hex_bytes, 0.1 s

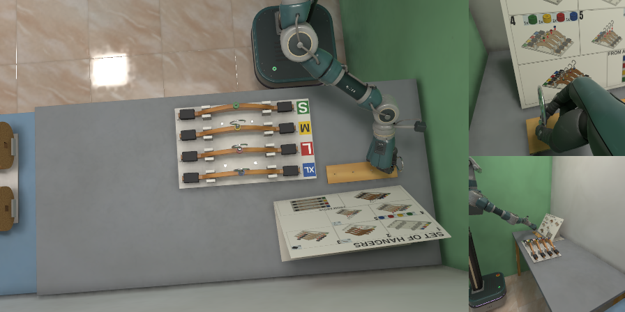R 494 1285 138, 52 82 -25, -42 0 -91, 1, tips 15 34 124, 16 56 125, 7 44 63, -10 42 57, -22 42 51. Base. Camera 2119, 0 99 13, 100 1 0

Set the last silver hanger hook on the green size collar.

7898147297F67FE80DFEE800800800800800800800800800800800800800800800800800800
